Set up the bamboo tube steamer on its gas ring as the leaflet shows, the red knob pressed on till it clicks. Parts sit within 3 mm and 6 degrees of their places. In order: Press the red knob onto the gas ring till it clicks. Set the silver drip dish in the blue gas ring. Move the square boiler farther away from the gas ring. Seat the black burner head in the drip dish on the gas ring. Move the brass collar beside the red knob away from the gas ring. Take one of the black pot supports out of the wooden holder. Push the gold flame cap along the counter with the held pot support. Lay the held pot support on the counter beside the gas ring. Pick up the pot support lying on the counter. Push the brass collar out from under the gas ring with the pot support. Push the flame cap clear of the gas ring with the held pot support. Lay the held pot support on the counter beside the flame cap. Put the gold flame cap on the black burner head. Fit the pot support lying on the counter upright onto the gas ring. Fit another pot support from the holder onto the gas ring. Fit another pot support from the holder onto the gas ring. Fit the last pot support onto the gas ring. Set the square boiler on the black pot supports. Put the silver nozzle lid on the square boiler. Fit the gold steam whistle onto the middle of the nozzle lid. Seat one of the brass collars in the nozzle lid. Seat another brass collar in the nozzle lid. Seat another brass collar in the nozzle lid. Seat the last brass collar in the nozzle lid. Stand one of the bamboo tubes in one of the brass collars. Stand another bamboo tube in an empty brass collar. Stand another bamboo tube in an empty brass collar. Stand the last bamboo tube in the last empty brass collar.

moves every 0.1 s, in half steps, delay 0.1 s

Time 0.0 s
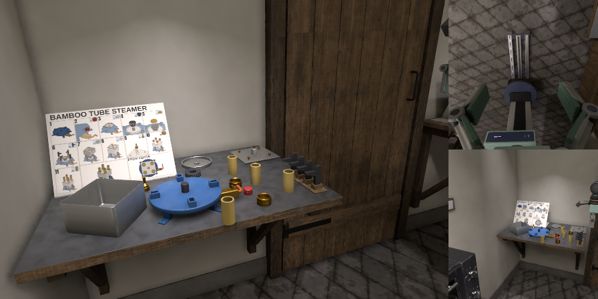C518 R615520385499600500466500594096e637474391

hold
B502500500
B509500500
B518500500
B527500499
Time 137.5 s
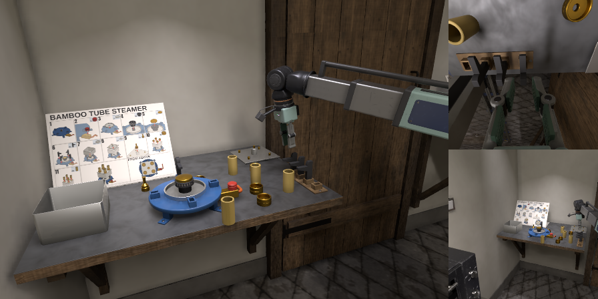C518 R555573496515599505467500594026e565521478

hold
R503502501
hold
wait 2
R497518499500502500500
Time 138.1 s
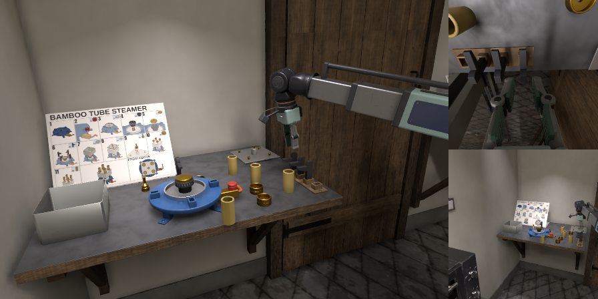C518 R557574497516599506467500594026e567523478

R498538501
R498556501
R498560501
R500552500
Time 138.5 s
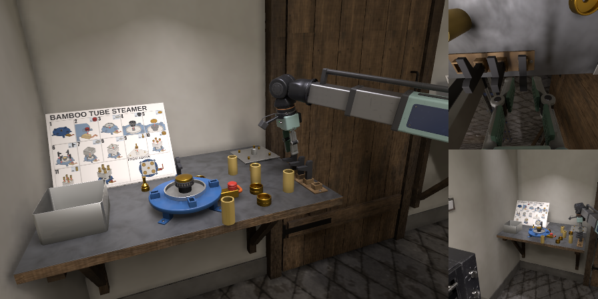C518 R557582497516599505468500595026e567530478

R500540500
R500524500
hold
hold
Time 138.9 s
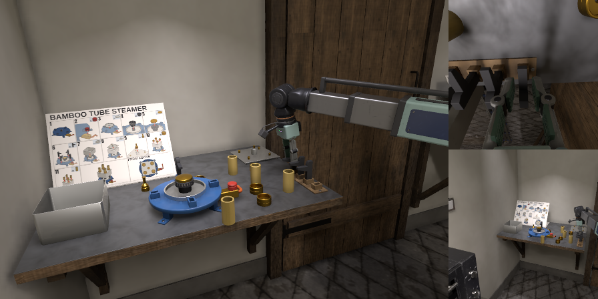C518 R557588497516599506468500595026e567534478

R500500500500500500474
hold
hold
hold
hold
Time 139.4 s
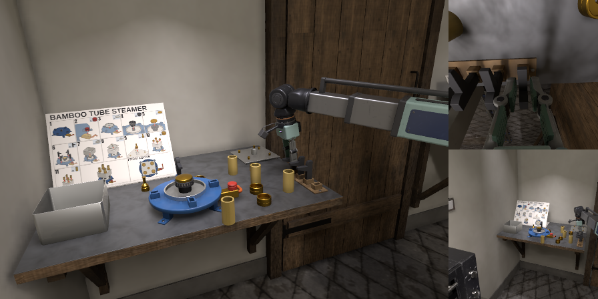C518 R557588497516599506468500595012e567534478

hold
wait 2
R500482500
R500464500
R500448500
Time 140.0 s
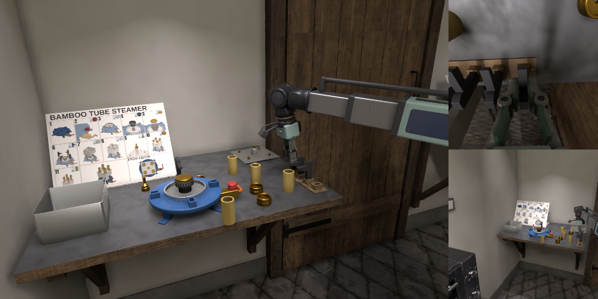C518 R556585497516599506468500595012e567532478

R499442498
R497444497
R489444493
R466444482
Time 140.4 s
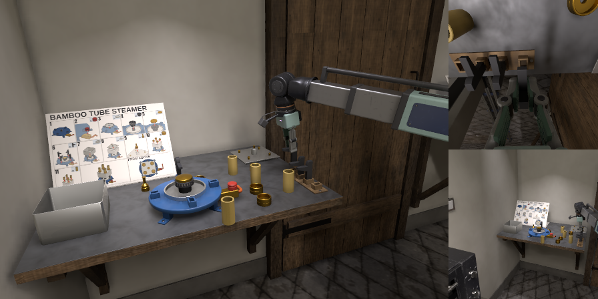C518 R556576496516599506468500595012e566524478

R439444470
R415454457
R400468448
R391480442
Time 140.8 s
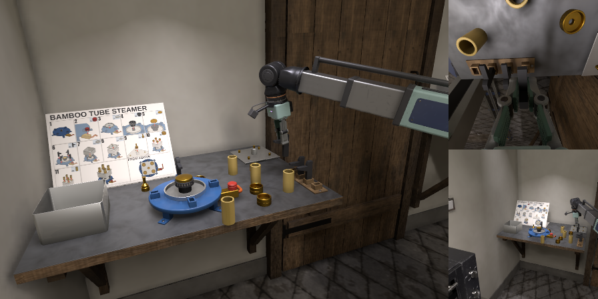C518 R543567490516599506468500595012e554517473

R387490442
R387496442
R387498442
R387496442
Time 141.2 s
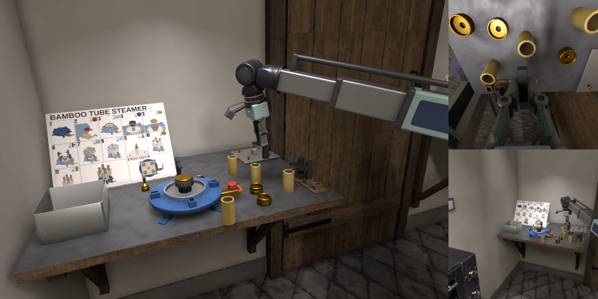C518 R524566480516598506468500595012e536515465

R387496442
R387496442
R389498441
R389502441
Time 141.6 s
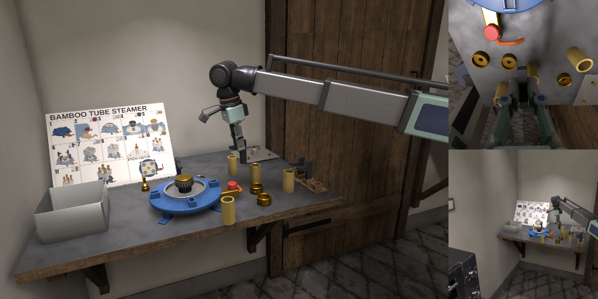C518 R504566469516598506468500595012e517514457

R394508444
R407518452
R425526460
R454530476
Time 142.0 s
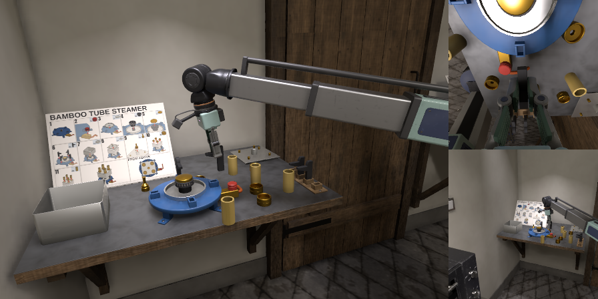C518 R487569461516598506468500595012e501517449

R476528487
R492520496
hold
hold
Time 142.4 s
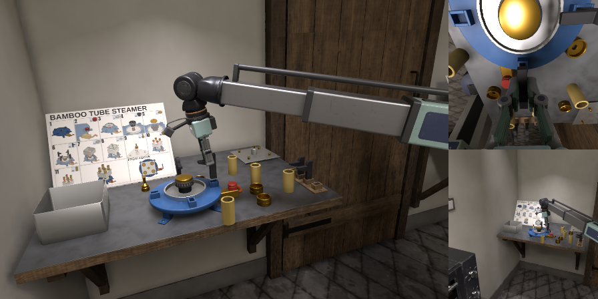C518 R484573459516599506468500595012e498520448

hold
R500508500
R500516500
R500524500
R500524500
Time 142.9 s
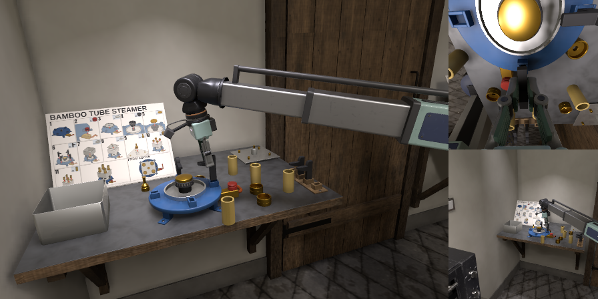C518 R484575459516599506468500595012e498522448

R500522500
R500520500
R500514500
hold
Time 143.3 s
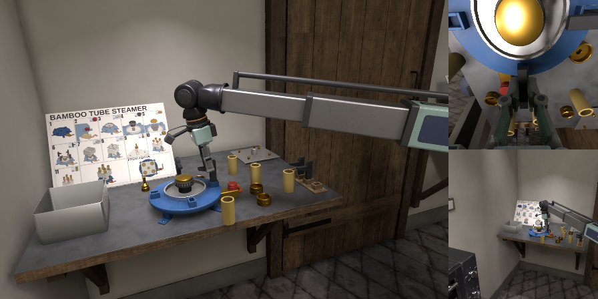C518 R484579459516599505468500595012e498526448

hold
hold
R500500500500500500516
hold
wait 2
